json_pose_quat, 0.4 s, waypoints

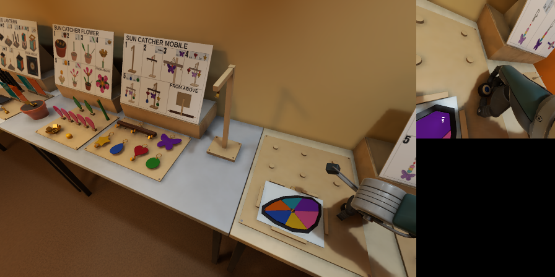R 506 -279 -1, -1 1 -100, 77 -64 -1, 26, tips 16 19 107, 16 75 108, 7 44 74, -10 40 66, -21 39 60. Base. Camera 128 28 537, 66 29 -70, 40 -92 0
{"arm": {"position": [0.506, -0.279, -0.001], "rotation": [0.007, -0.906, -0.423, -0.001], "gripper": 0.026, "thumb": [0.016, 0.019, 0.107], "index": [0.016, 0.075, 0.108], "middle": [0.007, 0.044, 0.074], "ring": [-0.010, 0.040, 0.066], "little": [-0.021, 0.039, 0.060]}, "base": [0.000, 0.000, 0.000]}

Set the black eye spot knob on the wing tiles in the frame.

{"arm": {"position": [0.506, -0.278, -0.002], "rotation": [0.006, -0.908, -0.419, 0.002], "gripper": 0.024, "thumb": [0.017, 0.021, 0.106], "index": [0.016, 0.072, 0.108], "little": [-0.021, 0.039, 0.059]}}
